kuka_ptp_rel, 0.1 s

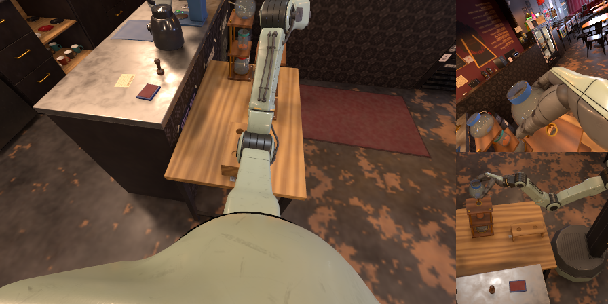R joints -7 55 89 -16 -75 84, 914 71 450, 78 45 -42, 50 -87 0, 98, tips 18 -3 150, 27 115 152, 4 113 150, -16 113 145. Torso joints 506. Camera 99 21 735, 55 17 -82, 29 -96 0

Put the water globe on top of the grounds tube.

PTP_REL {A1 0.14, A2 -1.23, A3 0.12, A4 0.05, A5 1.08, A6 0.24}
GRIP(82.6)
